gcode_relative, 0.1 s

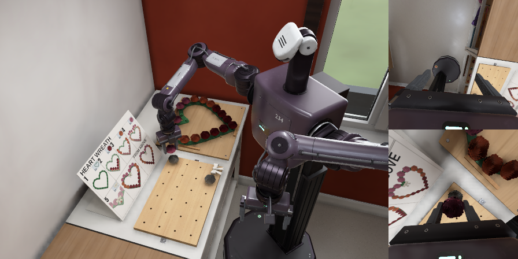R 362 -414 89, 0 0 -100, -100 5 0, 49. L 371 256 385, 0 0 -100, 72 -70 0, 110. Base. Camera 768 614 1213, -34 -65 -67, -87 50 -4

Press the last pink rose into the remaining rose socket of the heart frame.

T1 G91 G1 X-15.2 Y-19.0 Z-0.7 A0.0 B0.0 C0.0 S34.6
